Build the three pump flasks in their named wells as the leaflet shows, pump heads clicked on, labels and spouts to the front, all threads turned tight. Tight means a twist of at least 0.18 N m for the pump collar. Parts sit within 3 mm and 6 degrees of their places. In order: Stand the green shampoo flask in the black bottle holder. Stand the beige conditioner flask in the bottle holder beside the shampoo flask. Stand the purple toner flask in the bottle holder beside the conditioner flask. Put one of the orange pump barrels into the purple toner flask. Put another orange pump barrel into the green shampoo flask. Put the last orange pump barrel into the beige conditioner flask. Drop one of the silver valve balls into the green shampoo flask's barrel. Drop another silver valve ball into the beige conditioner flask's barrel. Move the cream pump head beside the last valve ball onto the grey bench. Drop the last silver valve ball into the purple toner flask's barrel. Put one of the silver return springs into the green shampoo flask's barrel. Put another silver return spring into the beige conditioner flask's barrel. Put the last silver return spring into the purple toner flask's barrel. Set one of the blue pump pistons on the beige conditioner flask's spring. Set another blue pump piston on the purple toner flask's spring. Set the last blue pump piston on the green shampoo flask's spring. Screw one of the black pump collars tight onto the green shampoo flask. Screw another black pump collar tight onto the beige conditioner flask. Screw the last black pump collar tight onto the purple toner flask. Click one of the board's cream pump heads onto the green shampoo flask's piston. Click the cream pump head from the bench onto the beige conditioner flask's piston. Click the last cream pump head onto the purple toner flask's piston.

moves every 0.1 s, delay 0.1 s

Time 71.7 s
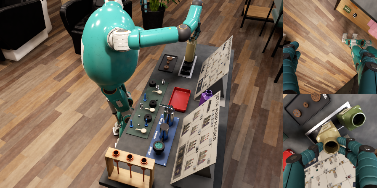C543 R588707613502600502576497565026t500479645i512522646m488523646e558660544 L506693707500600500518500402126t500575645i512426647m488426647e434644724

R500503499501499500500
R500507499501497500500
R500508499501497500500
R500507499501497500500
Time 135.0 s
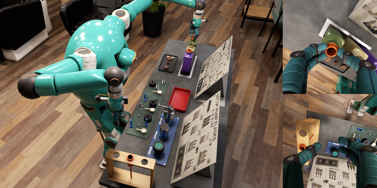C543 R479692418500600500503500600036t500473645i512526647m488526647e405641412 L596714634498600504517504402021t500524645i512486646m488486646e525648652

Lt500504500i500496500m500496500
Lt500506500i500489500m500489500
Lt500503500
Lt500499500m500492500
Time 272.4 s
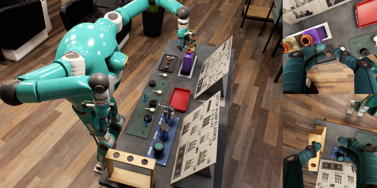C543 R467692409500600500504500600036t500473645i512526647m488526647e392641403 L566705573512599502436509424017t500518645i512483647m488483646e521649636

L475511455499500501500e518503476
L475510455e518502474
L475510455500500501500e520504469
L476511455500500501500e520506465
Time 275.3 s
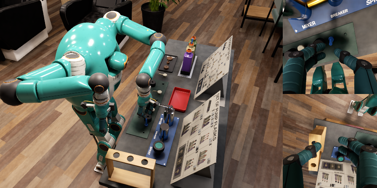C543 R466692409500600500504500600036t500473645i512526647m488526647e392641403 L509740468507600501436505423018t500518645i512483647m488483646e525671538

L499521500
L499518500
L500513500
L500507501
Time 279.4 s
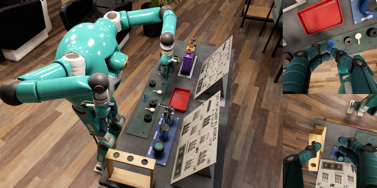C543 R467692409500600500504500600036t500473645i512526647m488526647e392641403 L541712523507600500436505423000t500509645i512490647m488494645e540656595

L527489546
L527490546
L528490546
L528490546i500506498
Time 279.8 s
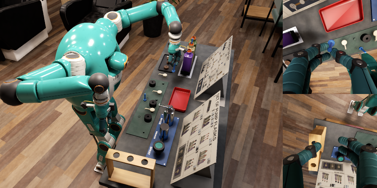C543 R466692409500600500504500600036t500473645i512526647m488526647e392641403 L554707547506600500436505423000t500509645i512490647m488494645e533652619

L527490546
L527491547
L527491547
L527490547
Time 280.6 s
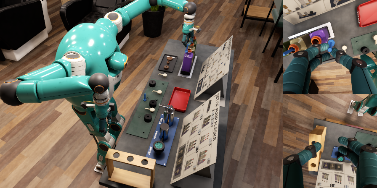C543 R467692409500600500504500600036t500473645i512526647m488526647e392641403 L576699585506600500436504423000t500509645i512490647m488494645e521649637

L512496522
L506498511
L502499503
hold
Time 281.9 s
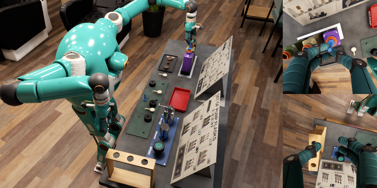C543 R466692409500600500504500600036t500473645i512526647m488526647e392641403 L581701593511599501436507423000t500509645i512490647m488494645e518650640

L500501500
L500503500
L500505500
L500506500
L500505500
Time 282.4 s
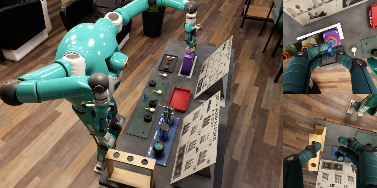C543 R467692409500600500504500600036t500473645i512526647m488526647e392641403 L581703593510599501436507423000t500509645i512490647m488494645e518650640

L500505500
L500505500
L500505500
L500505500
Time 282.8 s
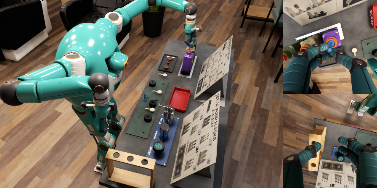C543 R466692409500600500504500600036t500473645i512526647m488526647e392641403 L581705593511599501436507423000t500509645i512490647m488494645e518651640

L500506500
L500504500
hold
hold
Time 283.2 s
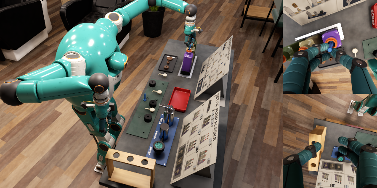C543 R466692409500600500504500600036t500473645i512526647m488526647e392641403 L581707593511599501436507423000t500509645i512490647m488494645e518652641

Lt500499500i500503499
Lt500499500i500501500
Lt500501500i500498500m500498500
Lt500503500i500497500m500497500
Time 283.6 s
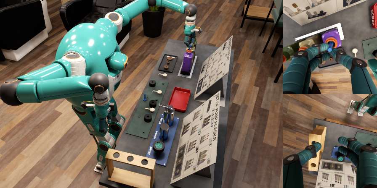C543 R466692409500600500504500600036t500473645i512526647m488526647e392641403 L581706593511599501436507423001t500510646i512489648m488494645e518652641

Lt500504499i500496499m500495500
Lt500507500i500493500m500492501
Li500495500m500492501
Li500497500
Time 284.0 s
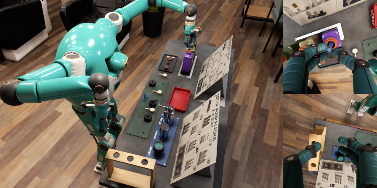C543 R467692409500600500504500600036t500473645i512526647m488526647e392641403 L581707593511599501436507423012t500515645i512484647m488488646e518652641

hold
Lt500501500m500498500
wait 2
L499490499
L498480498
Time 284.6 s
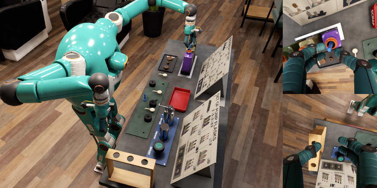C543 R467692409500600500504500600036t500473645i512526647m488526647e392641403 L581706593510599501436507423018t500518646i512483647m488483646e518651640

L493480494
L487486488
L480496480
L474506474
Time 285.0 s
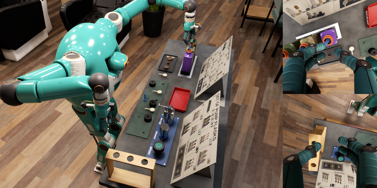C543 R466692409500600500504500600036t500473645i512526647m488526647e392641403 L578699590511599501436508423018t500518646i512483647m488483646e518649640

L469513469500500501500
L465516467e505500494
L464518466
L465517466500500501500
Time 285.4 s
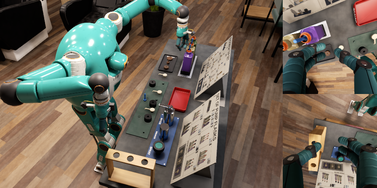C543 R467692409500600500504500600036t500473645i512526647m488526647e392641403 L565704577510599501436508423018t500518646i512483647m488483646e519649639

L465518466
L465518466
L464518467499501501500
L464517467e516507477
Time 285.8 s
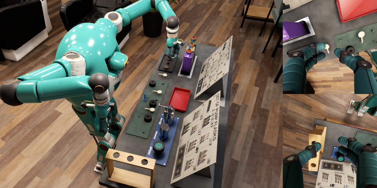C543 R467692409500600500504500600036t500473645i512526647m488526647e392641403 L547713560510599502436508423018t500518646i512483647m488483646e526653631

L465517466500500502500e518507470
L465517466
L465518466
L465518466
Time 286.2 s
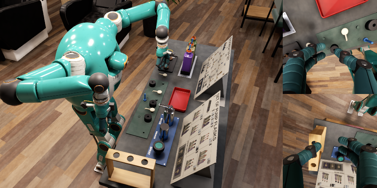C543 R466692409500600500504500600036t500473645i512526647m488526647e392641403 L532720544508600502436507424018t500518646i512483647m488483646e535658615

L464517466499500501500
L464517467
L465518467
L465517467
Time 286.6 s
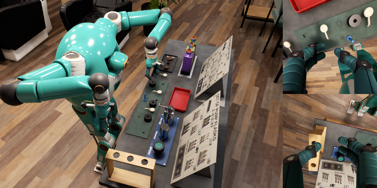C543 R466692409500600500504500600036t500473645i512526647m488526647e392641403 L516728529508600501436506424018t500518646i512483647m488483646e540665595

L466517468500500501500e502513449
L468516469
L473513475
L480509482
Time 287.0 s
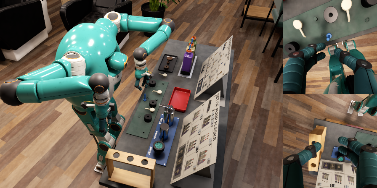C543 R467692409500600500504500600036t500473645i512526647m488526647e392641403 L502736515507600501436505424018t500518646i512483647m488483646e540671573

L490505490
hold
L500500500
hold
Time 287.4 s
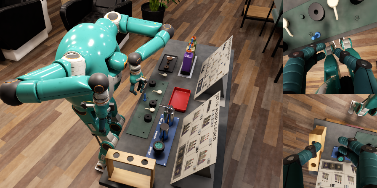C543 R466692409500600500504500600036t500473645i512526647m488526647e392641403 L498737511507600501436505424018t500518646i512483647m488483646e539672570

hold
B504505500
B509513501
B514520501
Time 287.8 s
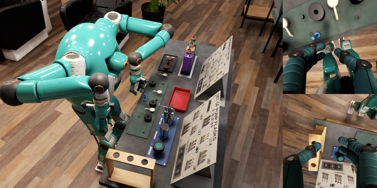C543 R467692409500600500504500600036t500473645i512526647m488526647e395641405 L499737512507600501436505424018t500518646i512483647m488483646e542672572

B516522501
B513519501
B507510501
hold
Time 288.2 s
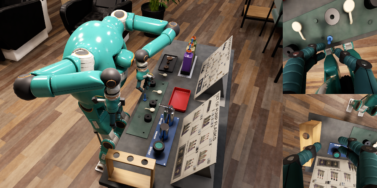C543 R478692417500600500503500600036t500473645i512526647m488526647e403641411 L508738520506600501436505423018t500518646i512483647m488483646e549673578

hold
hold
hold
hold
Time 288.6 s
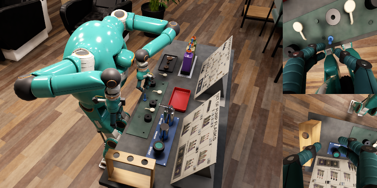C543 R476692416500600500503500600036t500473645i512526647m488526647e403641410 L507737519507600501436505423018t500518646i512483647m488483646e549673577

hold
hold
L500507499
L500514500
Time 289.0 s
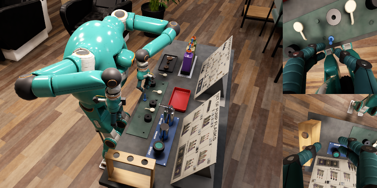C543 R477692416500600500503500600036t500473645i512526647m488526647e403641410 L507737519507600501436505423018t500518646i512483647m488483646e549673578

L500519500
L500521499
L499518499
L500512500
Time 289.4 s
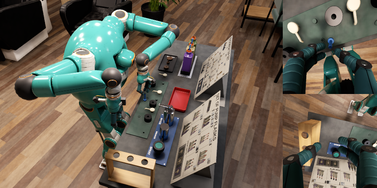C543 R477692416500600500503500600036t500473645i512526647m488526647e403641410 L508745519507600501436505423018t500518646i512483647m488483646e548678577

L500506501
hold
hold
hold
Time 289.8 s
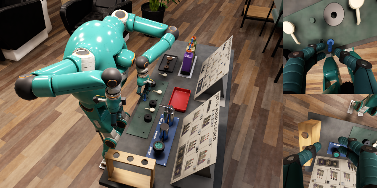C543 R477692416500600500503500600036t500473645i512526647m488526647e403641410 L507748519507600501436505423018t500518646i512483647m488483646e548680577

Lt500495500i500506500m500504500
hold
Lt500495500i500506500m500504500
Lt500495500i500506499m500505500
Lt500495500i500506499
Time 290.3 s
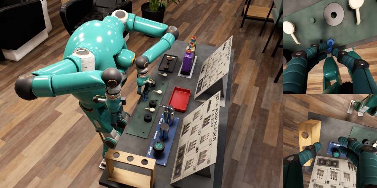C543 R477692416500600500503500600036t500473645i512526647m488526647e403641410 L507748519507600501436505423007t500512646i512489647m488487646e548680577

Lt500495500i500506500m500505500
Lt500500499i500501500m500505500
Lt500501499i500500499m500505500
Lt500497499i500504499m500500499
